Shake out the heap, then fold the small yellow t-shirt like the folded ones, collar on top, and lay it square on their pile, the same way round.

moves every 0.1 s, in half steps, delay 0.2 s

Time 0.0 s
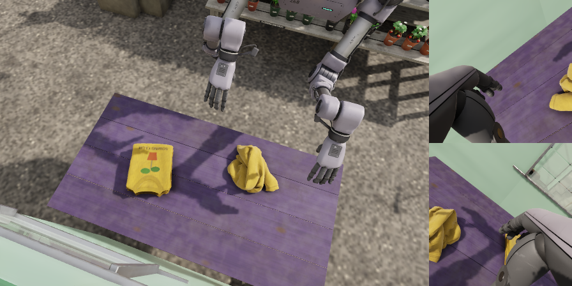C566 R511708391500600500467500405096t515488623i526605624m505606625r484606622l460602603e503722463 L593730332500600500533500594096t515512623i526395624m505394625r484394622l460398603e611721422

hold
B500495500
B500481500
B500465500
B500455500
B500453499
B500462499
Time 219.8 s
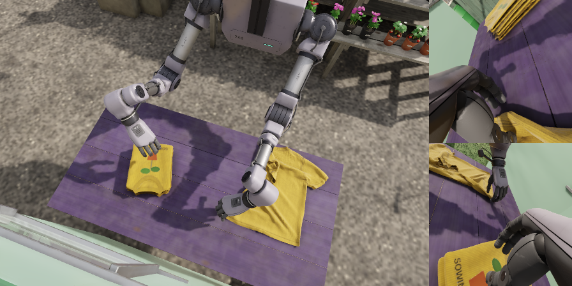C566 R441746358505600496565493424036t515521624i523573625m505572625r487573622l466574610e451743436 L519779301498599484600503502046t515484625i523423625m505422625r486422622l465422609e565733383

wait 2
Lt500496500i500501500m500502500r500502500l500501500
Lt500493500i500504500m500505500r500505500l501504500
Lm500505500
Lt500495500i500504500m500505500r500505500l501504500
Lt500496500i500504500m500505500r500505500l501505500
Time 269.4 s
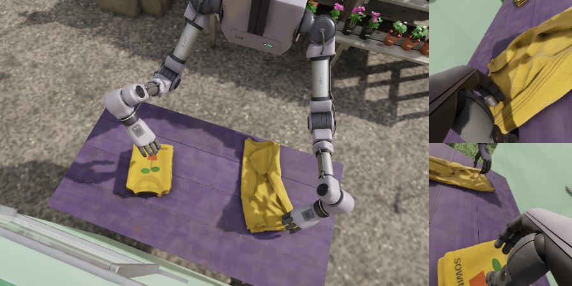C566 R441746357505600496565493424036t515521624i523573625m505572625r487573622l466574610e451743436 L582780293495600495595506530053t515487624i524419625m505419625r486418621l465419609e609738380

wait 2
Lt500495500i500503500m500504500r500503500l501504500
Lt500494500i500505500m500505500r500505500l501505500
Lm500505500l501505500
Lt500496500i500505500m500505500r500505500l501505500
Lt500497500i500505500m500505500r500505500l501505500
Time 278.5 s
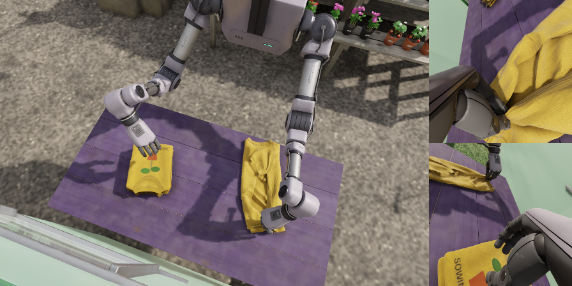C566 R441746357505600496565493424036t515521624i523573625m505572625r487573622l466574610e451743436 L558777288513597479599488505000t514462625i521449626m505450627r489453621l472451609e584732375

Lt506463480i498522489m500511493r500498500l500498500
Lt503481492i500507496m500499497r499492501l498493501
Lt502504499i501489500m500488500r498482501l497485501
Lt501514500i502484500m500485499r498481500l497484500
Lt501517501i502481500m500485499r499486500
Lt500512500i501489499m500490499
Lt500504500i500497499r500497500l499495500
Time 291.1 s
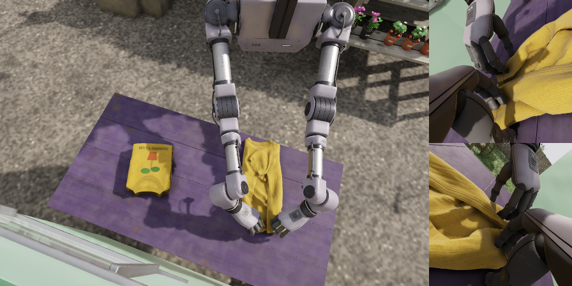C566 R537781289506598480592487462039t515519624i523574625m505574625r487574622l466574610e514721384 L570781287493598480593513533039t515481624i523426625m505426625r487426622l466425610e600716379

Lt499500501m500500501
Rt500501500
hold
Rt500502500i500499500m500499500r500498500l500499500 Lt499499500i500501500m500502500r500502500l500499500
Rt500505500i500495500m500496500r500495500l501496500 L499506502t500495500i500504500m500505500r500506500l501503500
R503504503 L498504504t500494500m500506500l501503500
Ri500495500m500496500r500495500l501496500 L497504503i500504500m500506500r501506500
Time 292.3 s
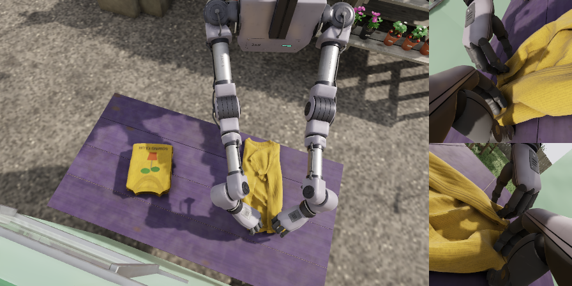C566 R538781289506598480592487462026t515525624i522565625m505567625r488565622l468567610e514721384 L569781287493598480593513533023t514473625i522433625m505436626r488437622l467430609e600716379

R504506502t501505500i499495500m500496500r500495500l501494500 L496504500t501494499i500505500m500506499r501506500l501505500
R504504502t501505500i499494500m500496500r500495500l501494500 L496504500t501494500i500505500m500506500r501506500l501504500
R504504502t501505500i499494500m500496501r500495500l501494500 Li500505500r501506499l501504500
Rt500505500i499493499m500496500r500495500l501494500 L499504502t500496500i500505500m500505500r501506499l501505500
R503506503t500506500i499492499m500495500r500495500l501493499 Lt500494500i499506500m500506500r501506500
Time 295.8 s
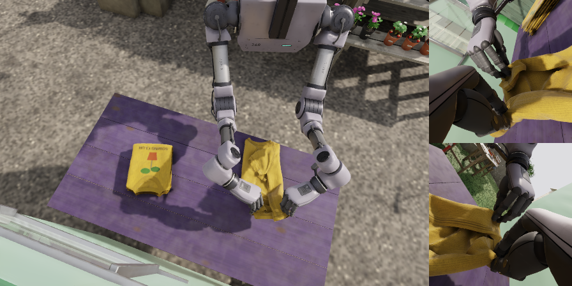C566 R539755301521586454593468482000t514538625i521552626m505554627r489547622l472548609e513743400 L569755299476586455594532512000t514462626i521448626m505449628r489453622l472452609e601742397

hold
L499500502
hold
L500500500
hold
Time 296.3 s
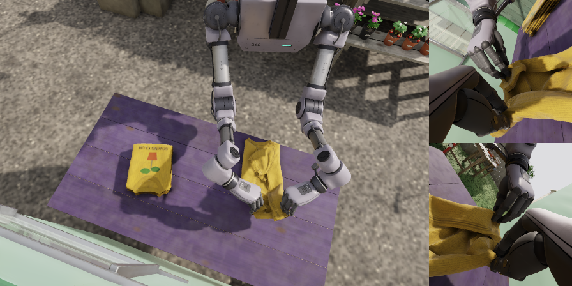C566 R539755301522586454593467483000t514538625i521552626m505554627r489547622l472548609e513743400 L569755299476586455594533512000t514462625i521448626m505448628r489453622l472452609e601742397

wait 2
R501492509496498498500 L501492509497502501500
R500486520494496498500 L501486518495504502500
R500482526493494497500 L500482526494506504500
R500482530493492495500 L501480529491508505500
R500478530492492494500 L502480531491508505500
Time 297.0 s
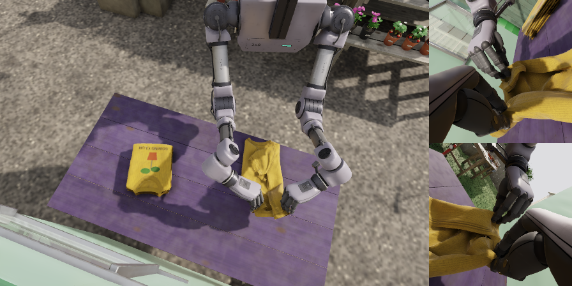C566 R539753303524585453593466485000t514538625i521552626m505554627r489547622l472548609e513745401 L569753301474585454594534510000t514462625i521448626m505448628r489453622l472452609e601744398

R499480534492492494500t507543476 L500480535491508505500t504474489i499514494m500511494
R499482539489490495500 L501482539491508507500t504476491i499513495
R500484541489490495500 L502482542489510506500
R501486544492490494500 L503486545491510505500t504474489i499514494
R502488546492490494500 L502488546491510505500t504476491i499513495m500510495
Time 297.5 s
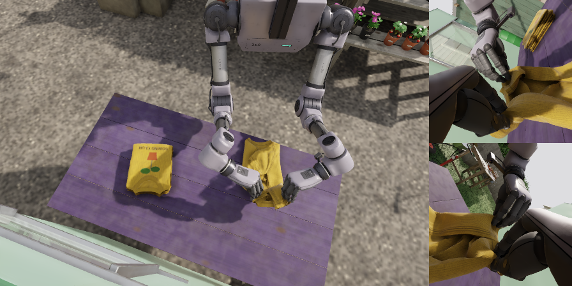C566 R539747312531579447592461496000t514539625i521553626m505554627r489547622l472548609e510750407 L569747310466579449592539500000t514462625i521448626m505448628r489453622l472452609e603749404

R501488550491490496500 L501490548491510505500t504472488i499515494m500512494
R499490554491490496500 L502490553491510505500t504474489i499514494m500511494
R501492555493490497500 L502492553492510503500t505470487i499516493m500512494
R501496555493490497500 L503496555492510503500t504474489i499514494m500511494
R500500552492492499500 L501500555492510503500t504475491i499513495m500511495
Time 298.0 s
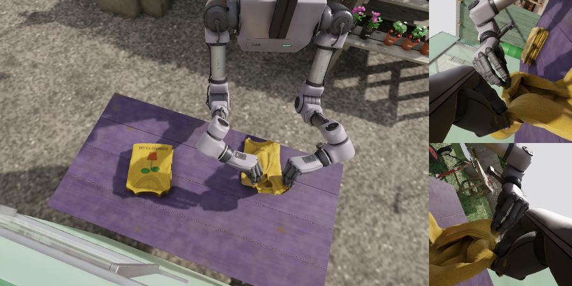C566 R540744325539573444590457507000t514540625i521553626m505555628r489547622l472548609e508756416 L570744323459573445590542489000t514462625i521448626m505448628r489453622l472452609e606755413

R499506554492492499500 L501506555493508501500t504476491
R501510555494492500500 L502510553494506500500
R502514553494494500500 L502514553494506500500
R501518550493494501500 L502518551494506500500
R502520546493494501500 L502522546494506500500
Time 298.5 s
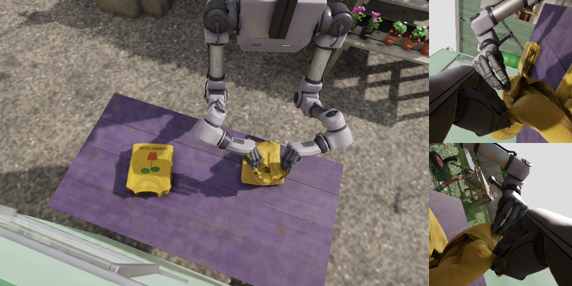C566 R540745341544568441589458517000t514540625i521553626m505555628r489547622l472548609e505763430 L570745339454568443588542478000t514462626i521448626m505448628r489453622l472452609e608762426

R501522544494494500500 L501522544494506500500
R501522539496496500500 L501522539494504500500
R500524535495496502500 L500524535494504500500
R501526533496496500500 L499526532496504500500
R501528529496496500500 L501526529496504500500
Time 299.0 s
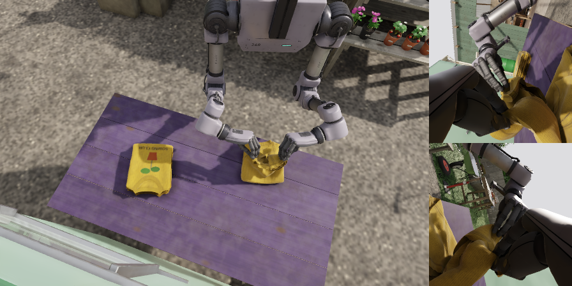C566 R540751352545565439589460523000t514540625i521553626m505555628r489547622l472548609e504767442 L570751350452565441587540472000t514462626i521448626m505448628r489453622l472452609e609766438

R500526526496498500500 L500528526496504500500
R500524522496498500500 L501526522496502500500
R500522520496498500500 L501522518496502498500
R500514511 L501512509
hold
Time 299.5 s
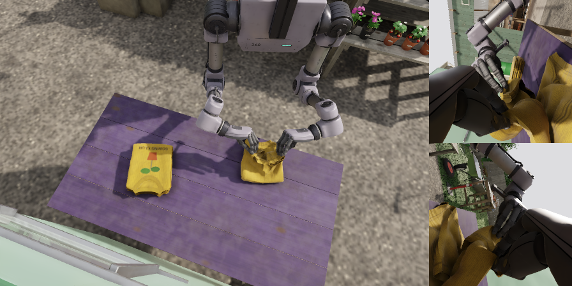C566 R541757358547563438588461526000t514540625i521553626m505555628r489547622l472548609e502768450 L570757356450563440587539469000t514462626i521448626m505448628r489453622l472452609e611768446

hold
hold
hold
hold
L500500500
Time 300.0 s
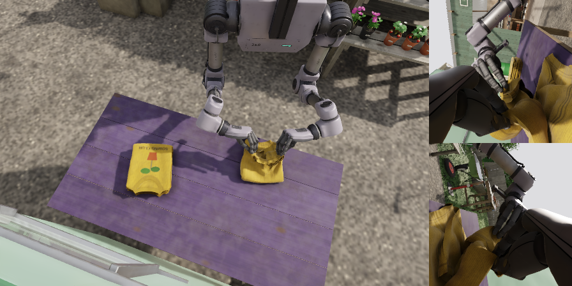C566 R541758359547562437588461527000t514540625i521553626m505555628r489547622l472548609e502768452 L570758357450563440587538468000t514462626i521448626m505448628r489453622l472452609e611768448

R500500500
L499500502
R500504504497500501500 L500504504496500500500
R499508508493500501500 L501508507494498500500
R500510511490502502500 L502510512490498498500
R500510511490502504500 L499512513490498498500
R501512513488502503500 L499512513488498497500
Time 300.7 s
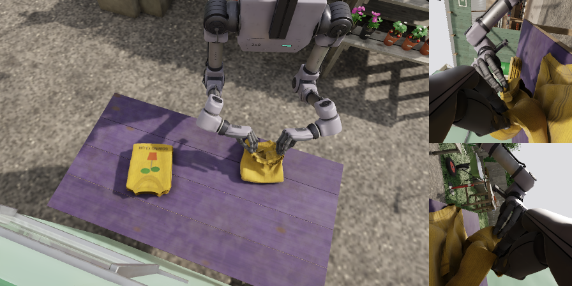C566 R541759359546561435588463528000t514540625i521553626m505555628r489547622l472548609e502768454 L571759357451561438587537468000t514462626i521448626m505448628r489453622l472452609e611768450

R501514513488502503500 L501514513486498496500
R500516515487502505500 L500516515486498496500
R501516513485502505500 L500516515486498496500
R501518513485502505500 L501516513486498496500
R500518515486502503500 L501516513486500498500
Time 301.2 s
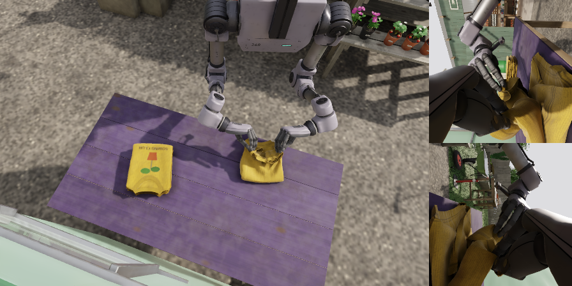C566 R541762363542554427590470530000t514540625i521553626m505555628r489547622l472548609e506768463 L571763361454554429589530465000t514462626i521448626m505449628r489453622l472452609e607768459

R500516515486500503500 L501518513486500498500
R501516513486500503500 L501518513486500498500
R500516511488500503500 L499514513487498499500
R500514511488500502500 L500514511488500497500
R502512512491500501500 L501512509490500498500
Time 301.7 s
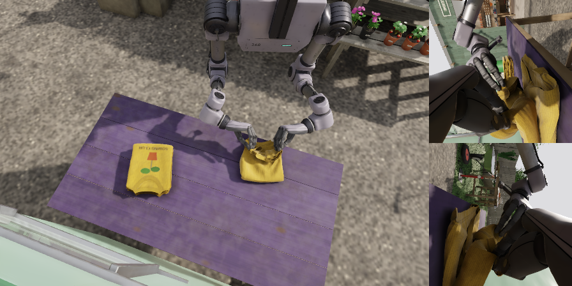C566 R541766366540546421591476533000t514540625i521553626m505555628r489547622l472548609e507768470 L571766364455546423589524462000t514462626i521448626m505449628r489453622l472452609e607768466

R501510507493500501500 L501512509492500499500
R501506503
hold
hold
hold
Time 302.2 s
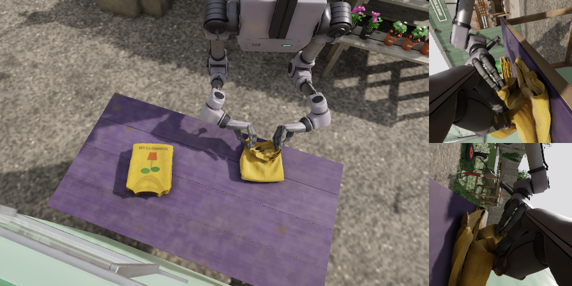C566 R541768368540541418592479534000t514540625i521553626m505555628r489547622l472548609e507767475 L571769366456541420590520461000t514462626i521448626m505449628r489453622l472452609e608767471

hold
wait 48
R497502503 L502502501
R494506504 L506506502
R492508503 L507508503502500501500
R492508503502500501500 L509510504
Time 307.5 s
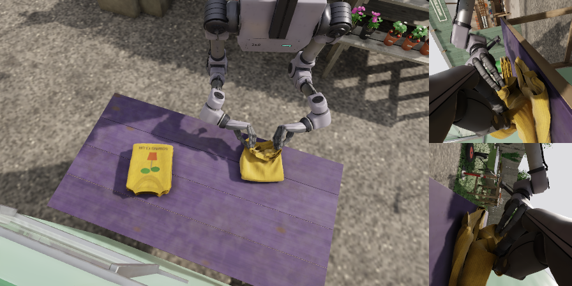C566 R540769368540541418592479534000t514540625i521553626m505555628r489547622l472548609e506767475 L571769366456541420590520461000t514462626i521448626m505449628r489453622l472452609e608767471

R492508503 L507508503503500499500
R492508503503500499500 L506506502
L504504502
hold
hold
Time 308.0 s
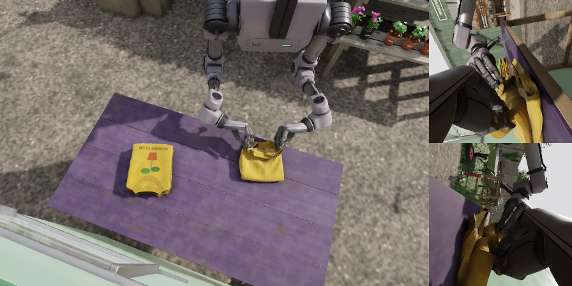C566 R538771369540543419592478534000t514540625i521553626m505555628r489547622l472548609e502767476 L573771367456542421590521461000t514462626i521448626m505449628r489453622l472452609e612767472

hold
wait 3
Rt506537480i498477489m500487492r500502500l500502501 Lt503479492i499510496m500508495r500498500l500498500
Rt503517492i499492496m500498496r499511501l499506501 Lt502493497i500499499m500497498r499489501l498490501
Rt501492499i501510500m500510498r498520500l496519501 Lt501509498i501487500m500486498r499485500l496483501
Rt501483500i502516499m500514498r498520500l496520500 Lt501515499i502484500m500483498r498483500l496480500
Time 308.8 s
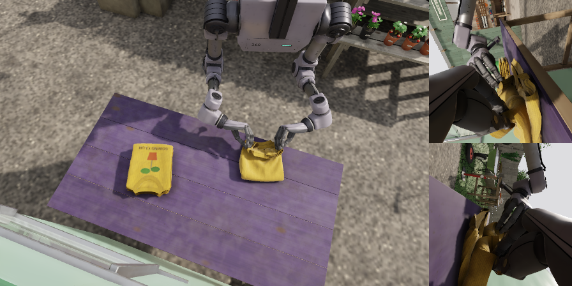C566 R538771369540543419592478534000t514540625i521553626m505555628r489547622l472549609e502767476 L573771367456542421590521461000t514462626i521448626m505449628r489453622l472451609e612767472

Rt501480500i502517498m500514499 Lt501518499i502483499m500486498r499490499l497487499
Rt500487501i501511499m500507500 Lt500510500i501492499m500492499r499491500
Rt500496500i500503500 Lt500503500m500498500
Rl500501500 Ll500499500
Rt500501500
